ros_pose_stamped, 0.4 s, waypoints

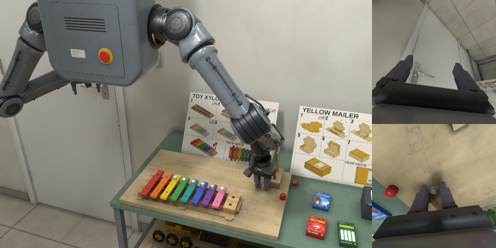R 260 -483 34, 16 -4 -99, 26 97 0, 30. L 347 365 313, 39 27 -88, -57 82 0, 94. Base. Camera -972 -651 944, 83 33 -46, 36 -93 -3
right_pose: {position: {x: 0.2600, y: -0.4826, z: 0.0342}, orientation: {x: 0.132, y: 0.988, z: -0.009, w: 0.084}}
right_gripper: {position: 0.0298}
left_pose: {position: {x: 0.3473, y: 0.3650, z: 0.3128}, orientation: {x: -0.288, y: 0.926, z: 0.075, w: 0.234}}
left_gripper: {position: 0.0940}
base: {forward: 0.0000, left: 0.0000, turn_left: 0.000}

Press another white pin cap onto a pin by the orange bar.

right_pose: {position: {x: 0.2599, y: -0.4833, z: 0.0335}, orientation: {x: 0.131, y: 0.988, z: -0.010, w: 0.084}}
right_gripper: {position: 0.0000}
left_pose: {position: {x: 0.3476, y: 0.3650, z: 0.3131}, orientation: {x: -0.288, y: 0.926, z: 0.075, w: 0.234}}
base: {forward: -0.0001, left: 0.0000, turn_left: 0.000}
